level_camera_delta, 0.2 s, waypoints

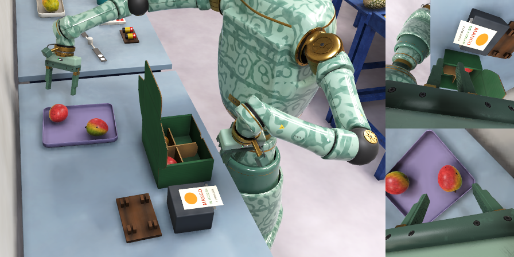R -382 904 1299, -10 93 -36, -96 1 27, 85. L 177 795 880, -9 94 32, -96 0 -27, 26. Base. Camera 1822, 6 62 78, 100 -9 0

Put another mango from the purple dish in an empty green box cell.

R494539483500495500496 L500500500 B500500500
